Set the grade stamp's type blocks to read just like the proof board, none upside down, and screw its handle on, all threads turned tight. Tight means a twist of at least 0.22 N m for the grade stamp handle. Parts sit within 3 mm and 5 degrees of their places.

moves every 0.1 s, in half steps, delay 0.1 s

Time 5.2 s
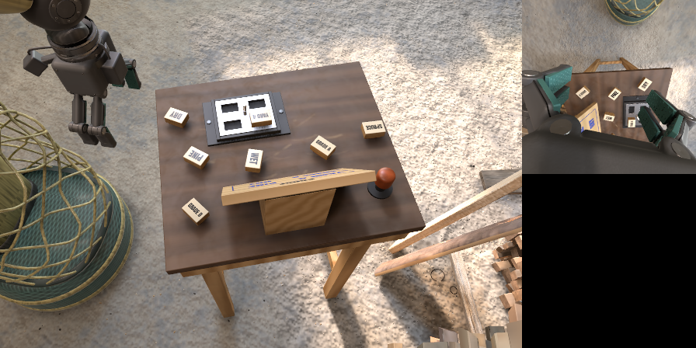C560 R438633356500600501518499598112e359505298

hold
B505500500
B518500500
R504502500 B533500500
B542500500
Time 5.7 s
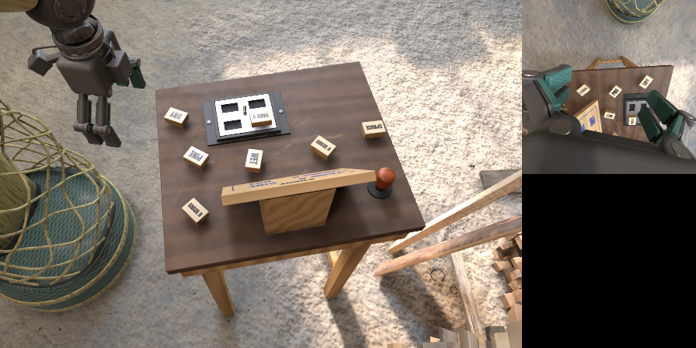C560 R445632355501600501518499598112e366505297

B542500500
B532500500
B517500500
hold
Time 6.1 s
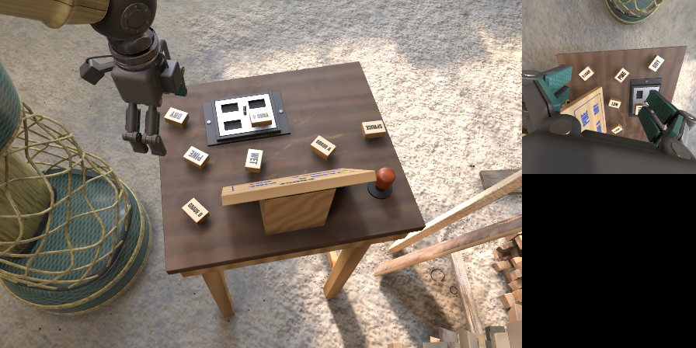C560 R460633353500600501518499598112e380505294

hold
hold
hold
hold
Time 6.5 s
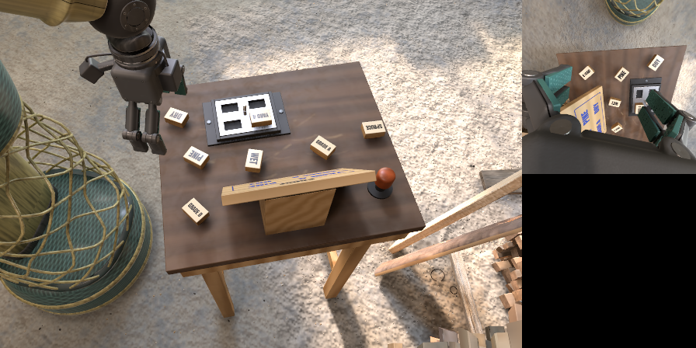C560 R459633353500600501518499598112e380505294

hold
R500514506500504500460
R504534512498510500460
R509558522498516500460
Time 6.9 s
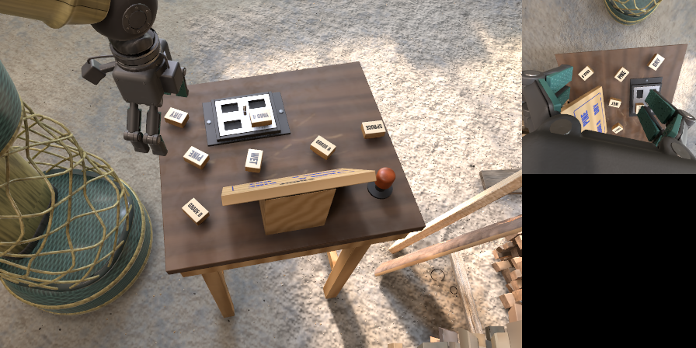C560 R459636354500600500522500598094e382505297

R509576530500520500464
R511586532500524500500e560522562
R511588530500526500500e562526564
R511586530500524498500e558526568
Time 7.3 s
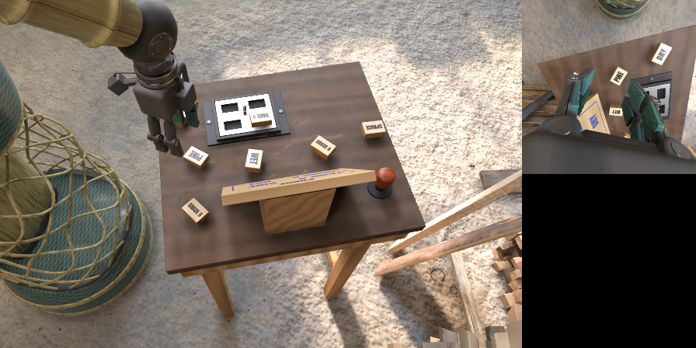C560 R462655360499600500538500592058e395510311

R509580530500522498500e554528566
R507562524500518500500e542526553
R505542516500512500500e527518535
R500520506500506498500
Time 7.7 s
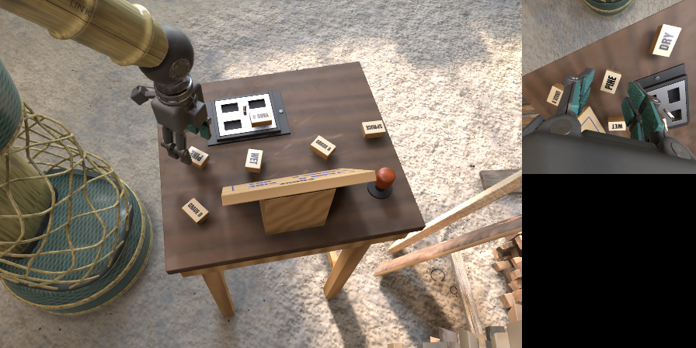C560 R463669365499600500550501586058e404515323

R500504502
hold
hold
R498522500500500500490
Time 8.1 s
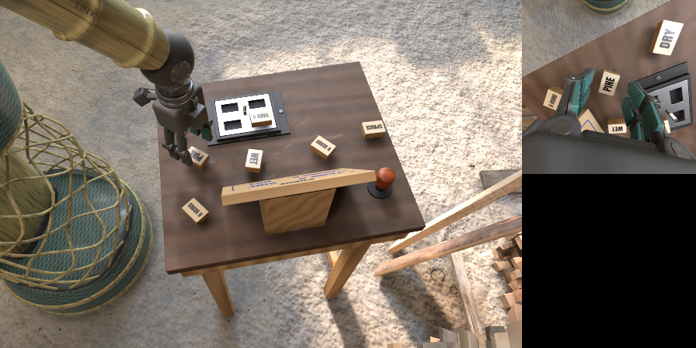C560 R464669366500600500551500586058e404515324

R498542502
R500544504
R502532500500500500492
R498518498
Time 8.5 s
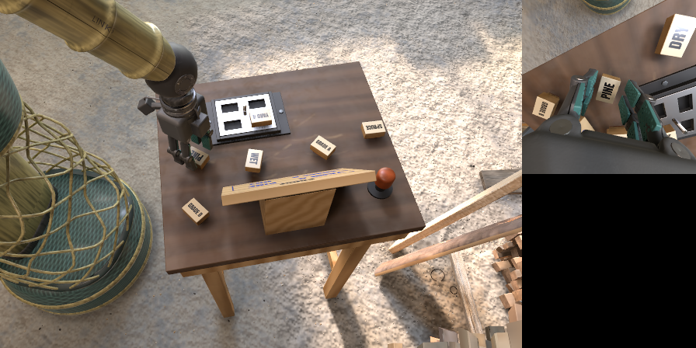C560 R464678366500600500551500586040e409519327

R498508500
hold
hold
R500498500500500500481
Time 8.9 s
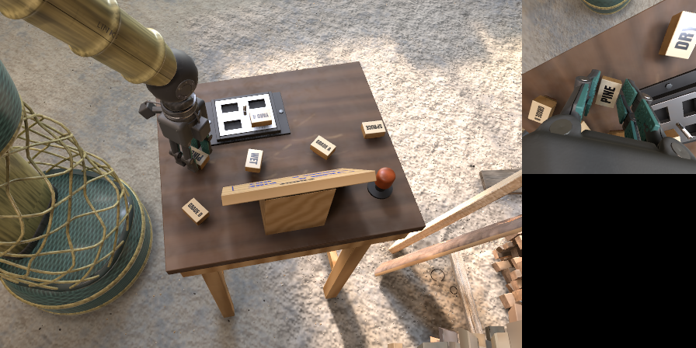C560 R463679366500600500551500586040e410520328

hold
hold
hold
hold
hold
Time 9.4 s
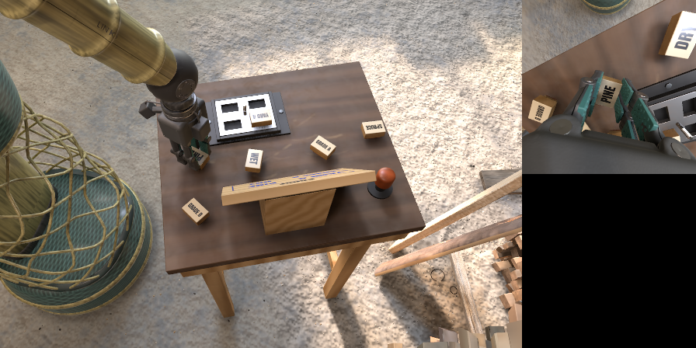C560 R463679366500600500551500586031e410520328

R510482512500488500500
R525464527500474500500
R543454545500458500500e509512466
R556456562500442502500
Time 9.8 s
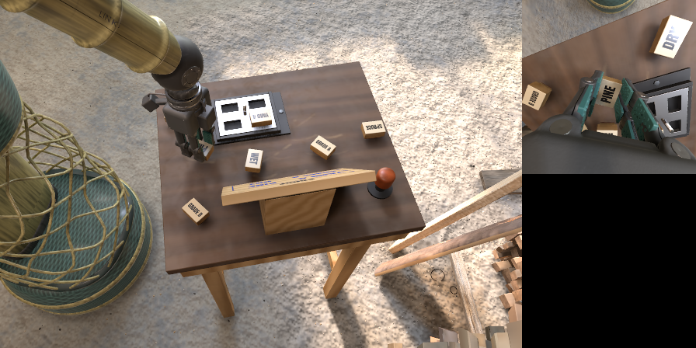C560 R468672372500600500534500594031e410521324

R562474568500436502500
R560496568502438500500
R546512555502452498500
R529518535502468498500
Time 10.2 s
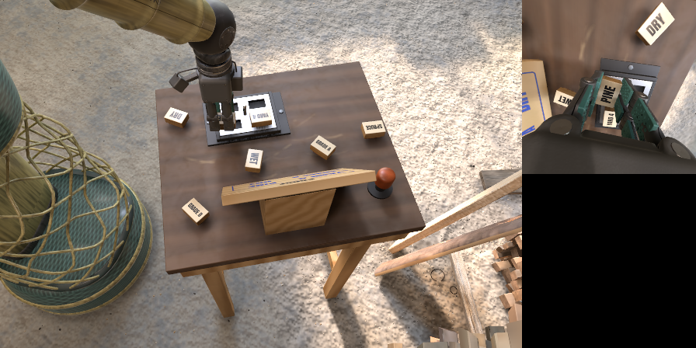C560 R481670385500600500491500600031e419530322

R515514516500482500500
R504504506500494500500
hold
hold
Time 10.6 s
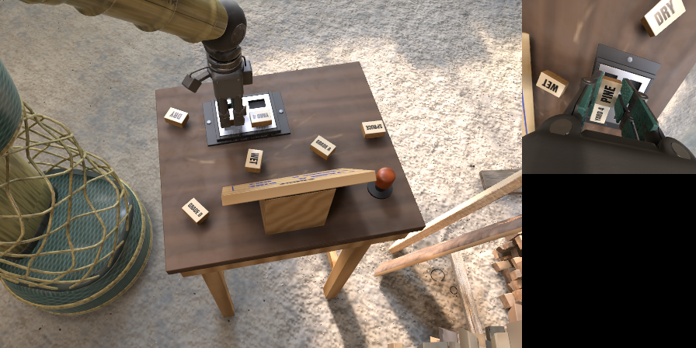C560 R483672387500600500483500599031e421533323

hold
R496502498
R492506498
R494508498
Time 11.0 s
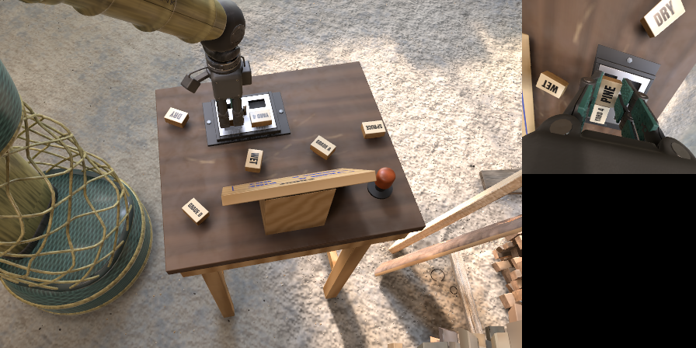C560 R482672387500600500484500599031e421533323

R498508500
R500508502e504506496
R500508500
R498508500
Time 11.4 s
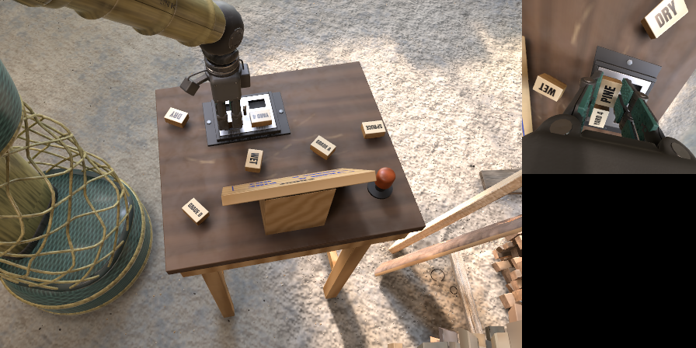C560 R482674387500600500484500599031e422534323

R498508500
R500510502
R500510500500500500510
R500506500500500500508
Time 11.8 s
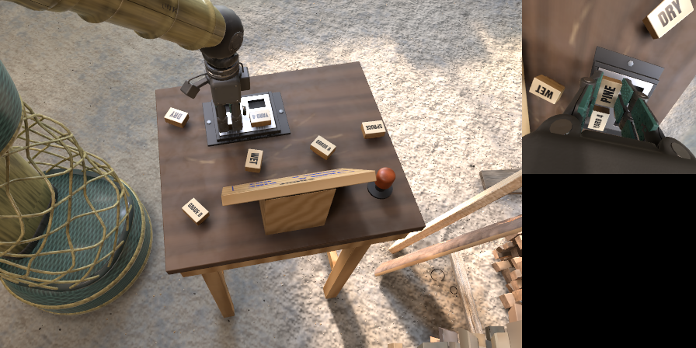C560 R482676387500600500484500599034e423535324

hold
hold
hold
hold
R494482500500502500500
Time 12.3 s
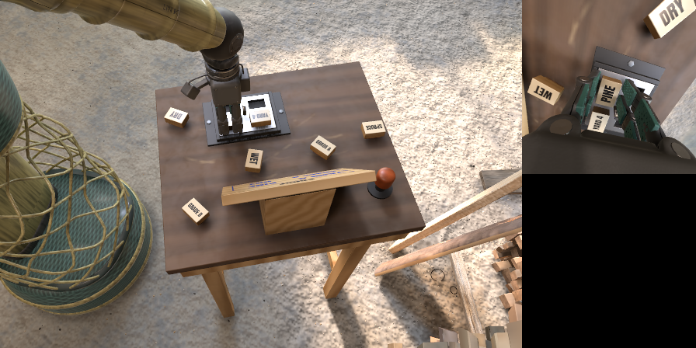C560 R482677387500600500484500599039e423535324

R482460503500508500500
R450436510500526498500
R417428517500544498519e427416524
R393460522500556500500e427422546
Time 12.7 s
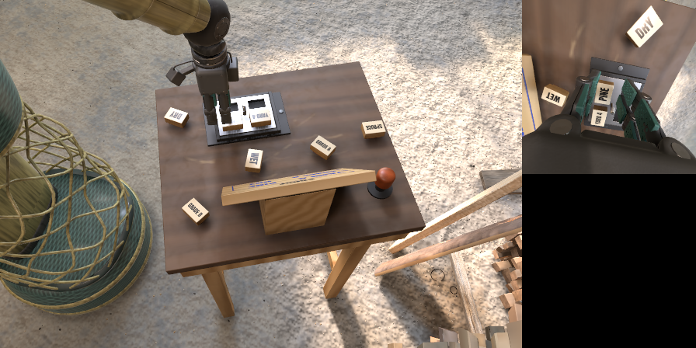C560 R471665389501600500502500600040e412522326

R385506522500560502500e440442572
R409536517500548502500e462468575
R438538512500532502500e484488559
R470524503500518502500e497498530
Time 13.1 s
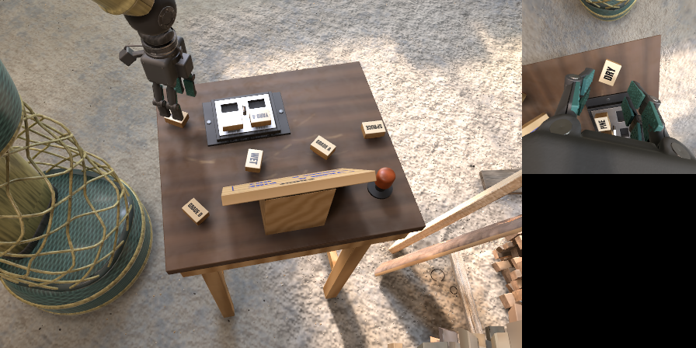C560 R452669393500600500537500593058e403513341

R490508500e502502508
R498502500e502502498
Re502502498
hold
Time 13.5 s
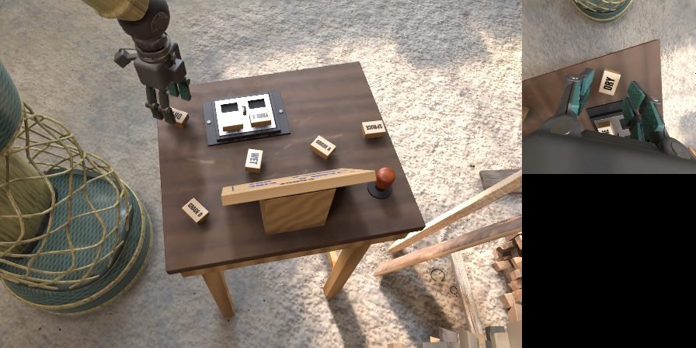C560 R450670393500600500539500592058e403514342

hold
R498522500500500500490
R496540502
R498542502
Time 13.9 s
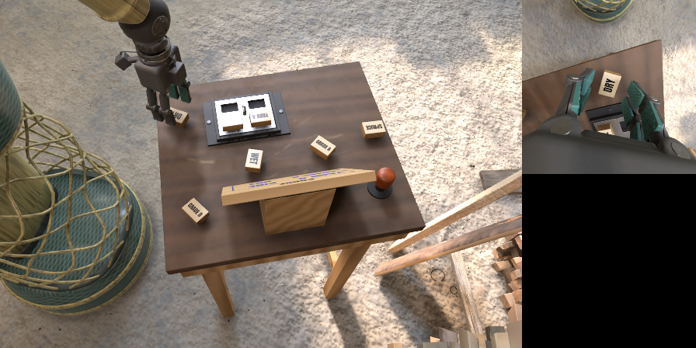C560 R450674393500600500539500592048e405516345

R500532500500500500492
R498518500
R498508500
hold
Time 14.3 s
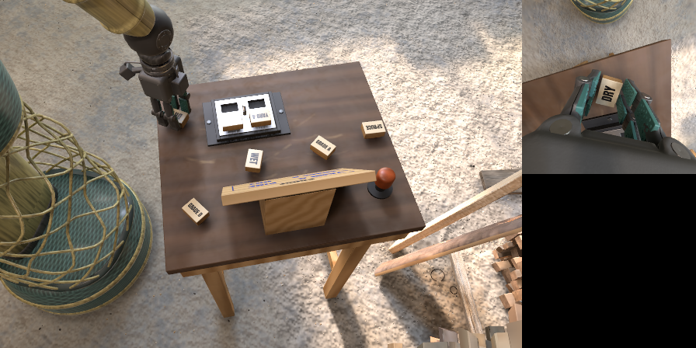C560 R450679393500600500539500592040e407518347

hold
R500498500500500498481
hold
hold
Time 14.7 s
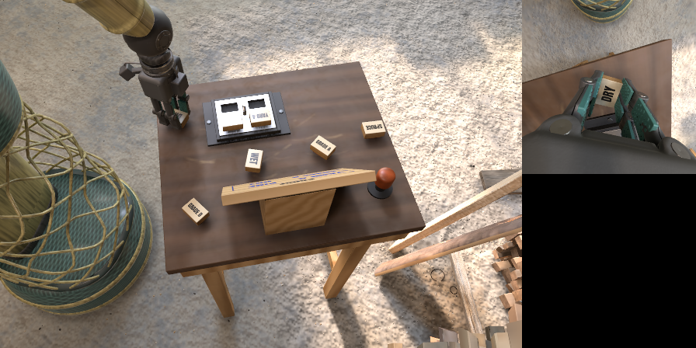C560 R450679393501600500539499592031e407518348

hold
hold
R500500500
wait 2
R518482503500490502500
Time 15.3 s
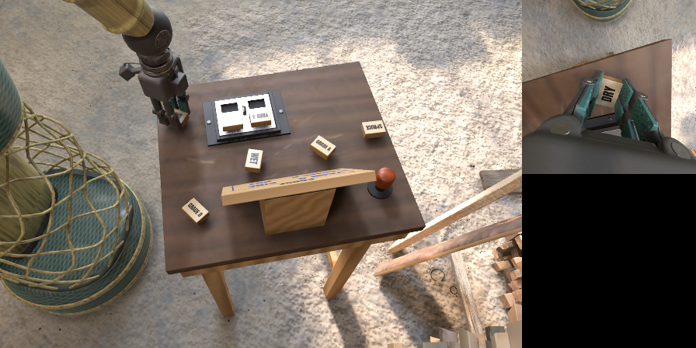C560 R450679393501600500539500592031e407518348

R538464509500478502500e510504454
R564454514500466500500e520514439
R587452519500454500500e532528437
R597470521500448500500e548548448
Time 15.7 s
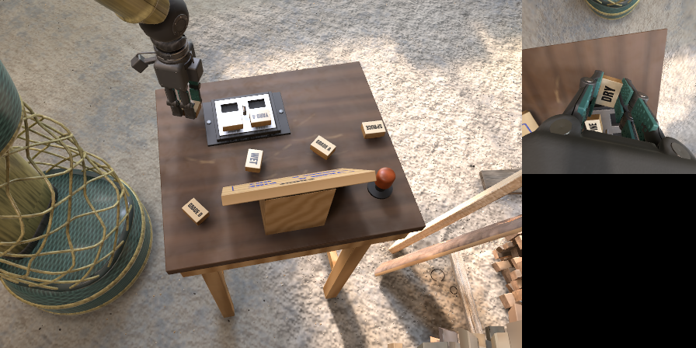C560 R463670396500600500515500599031e411521336

R595496521500450500500e555558464
R575514516500462500500e547556482
R548518510500474498500e534542493
R522512505500486498500e516520499
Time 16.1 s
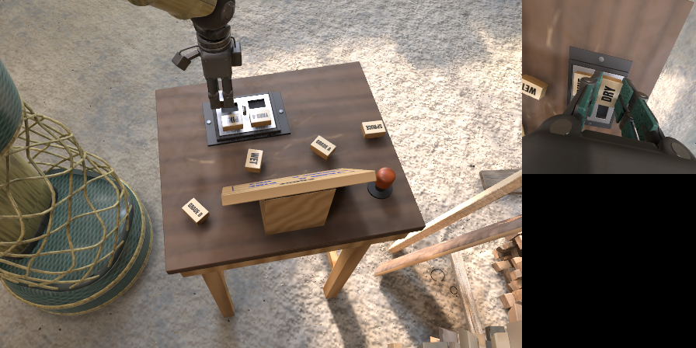C560 R479671399499600500486500599031e422533331

Re504504502
R498500502
hold
hold
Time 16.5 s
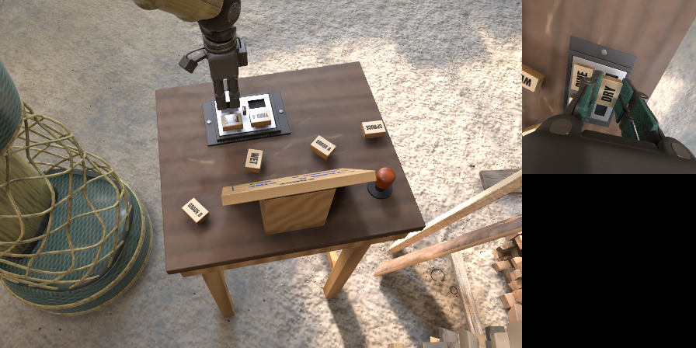C560 R480672399500600500484500599031e422533331

R500500500
R500502500
R498506502
R496510502
R498510502
R500508500
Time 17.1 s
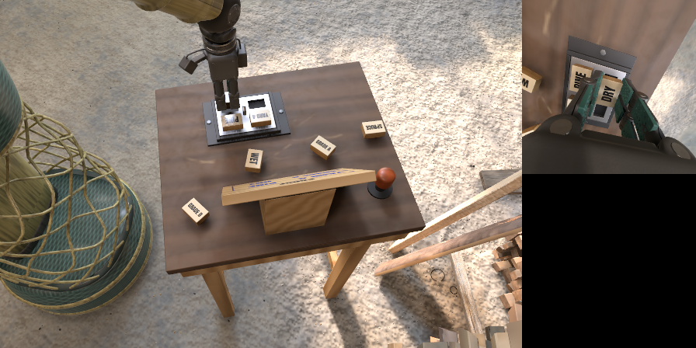C560 R480673400500600500484500599031e423534332

R500508500
R500508500
R500508500
R500510500
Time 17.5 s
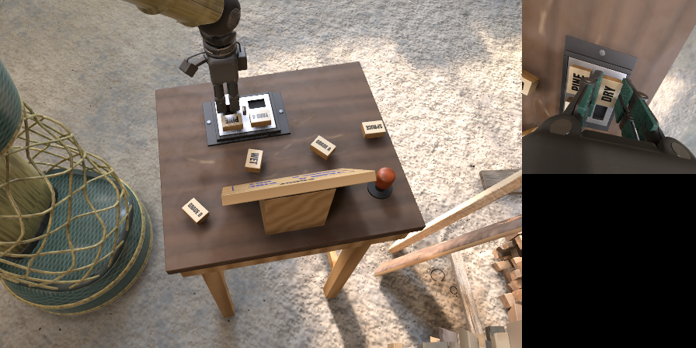C560 R480675400500600500484500599031e424535333

R498510500
R500508500500500498510
R500506500500500498508
hold
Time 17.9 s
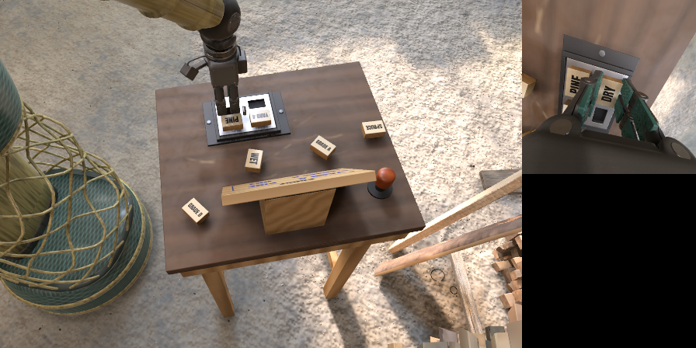C560 R480677399500600500484500599037e424536334

hold
hold
hold
R500482502
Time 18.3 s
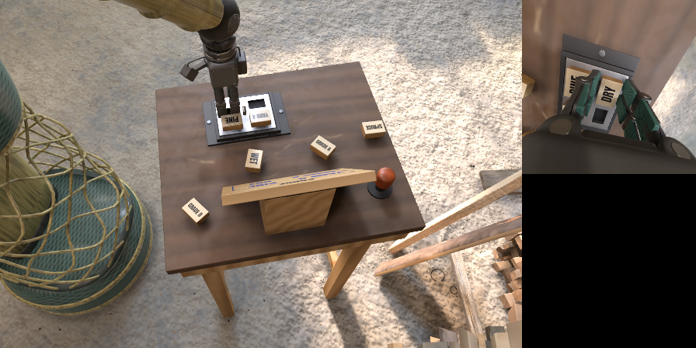C560 R480677399500600500484500599039e424536334

R502464500500498502500
R510452496500488502500e491490466
R520452487500474500519e498500452
R537470479500452500500e512522442
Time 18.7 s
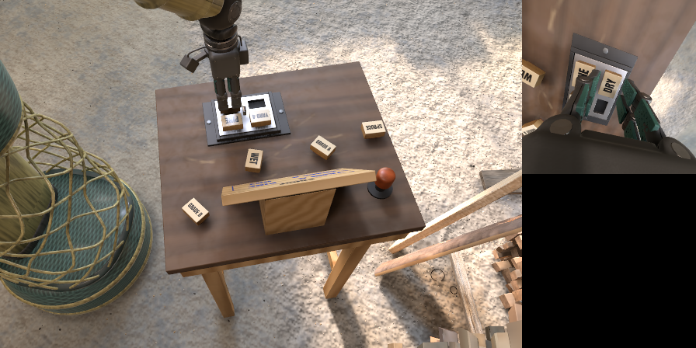C560 R482668398500600500474500597040e422534327

R553488472500434502500
R561500470500426502500
R561502468500424500500
R559500468502422500500e526558445
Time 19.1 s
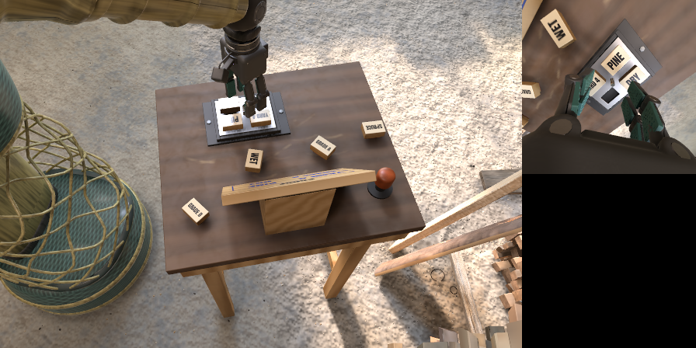C560 R494667392500600500429500570058e428544315

R561500468500422500500e524560447
R561502466500422500500e523558457
R561500468500424500500e519554465
R559498470500424500500e517552471
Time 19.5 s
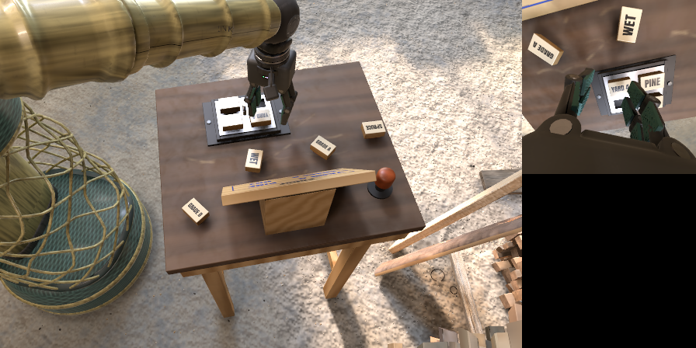C560 R508667384499600500402499519058e433557305

R559500468500422500500e517552475
R559500468500422498500e517550479
R559500468500424498500e516548485
R559502470500426500500e516550491
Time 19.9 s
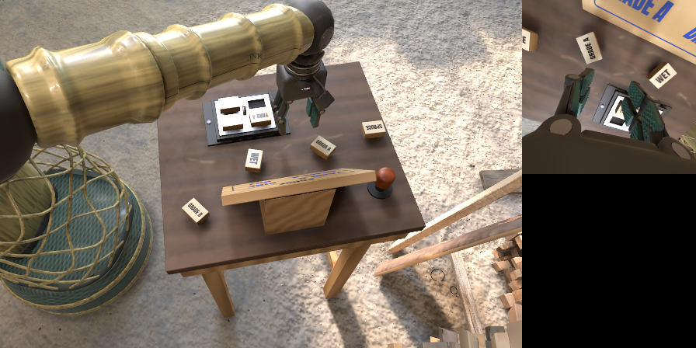C560 R521667377500600500408500461058e437569301

R557506472500428500500
R543514479500442500500
R528518485500462498500
R514510494500482498500
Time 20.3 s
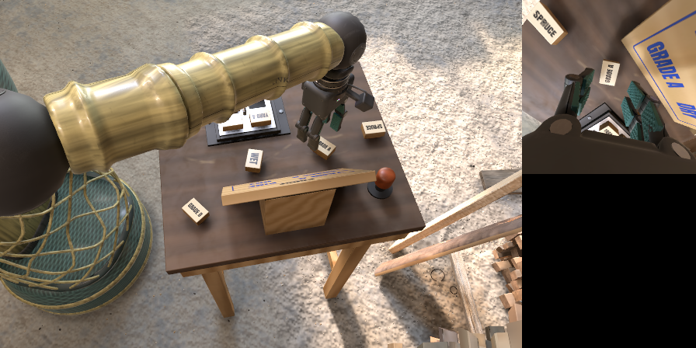C560 R531670372499600500432500426058e440577300

hold
hold
hold
hold
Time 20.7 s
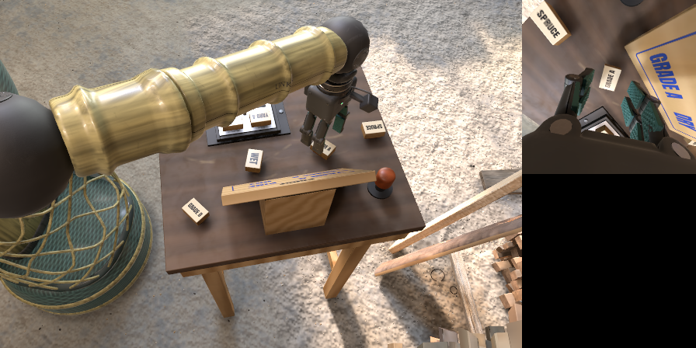C560 R531670371500600500434500425058e440578301

hold
R504524498500498500490
R508544498
R508546498e508530502
R504532498500500500492e506522500
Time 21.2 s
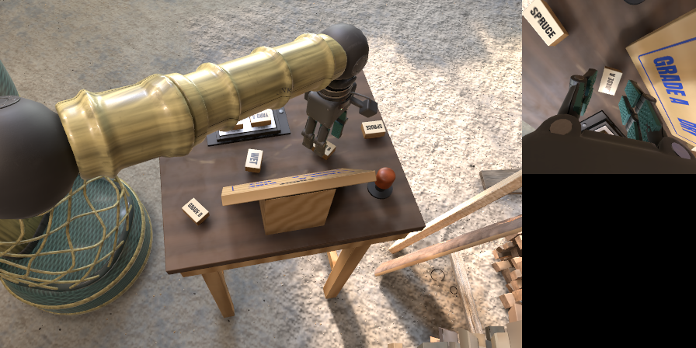C560 R532676371500600500435500424048e442582301

R498518498e502512498
R500506500
hold
R500500502
